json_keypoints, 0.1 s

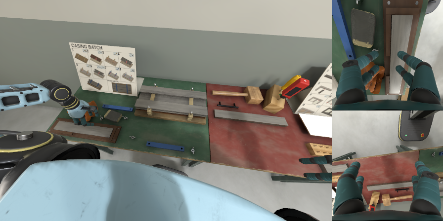R 245 -402 291, 0 0 -100, 0 100 0, 112, tips 19 -66 131, 19 66 131, -19 66 131, -19 -66 131. L 271 479 95, 0 0 -100, -99 -13 0, 39, tips 19 28 131, 19 -27 131, -19 -27 131, -19 27 131. Base. Head 16 58. Camera 118 19 619, 51 15 -85, 27 -96 0
{"right": {"points": [244.9, -402.1, 410.8, 244.8, -467.7, 290.7, 244.8, -336.0, 291.0], "thumb": [18.6, -65.9, 131.1], "index": [18.6, 65.7, 131.2], "middle": [-18.6, 65.7, 131.2], "ring": [-18.6, -65.7, 131.2]}, "left": {"points": [271.0, 479.2, 214.6, 242.1, 475.6, 94.6, 300.4, 483.3, 94.7], "thumb": [18.8, 28.0, 131.1], "index": [18.6, -27.0, 130.7], "middle": [-18.6, -27.2, 130.6], "ring": [-18.6, 27.2, 130.7]}, "base": [0.0, 0.0, 0.000], "head": [0.278, 1.013]}

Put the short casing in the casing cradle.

{"right": {"points": [244.4, -401.7, 411.2, 244.3, -467.2, 291.0, 244.3, -335.5, 291.4]}, "left": {"points": [270.9, 478.8, 214.8, 241.0, 474.4, 94.7, 301.7, 482.3, 94.9], "thumb": [18.8, 28.8, 131.7], "index": [18.6, -29.2, 131.0], "middle": [-18.6, -29.2, 130.8], "ring": [-18.6, 29.0, 130.6]}, "base": [0.1, 0.2, 0.000]}
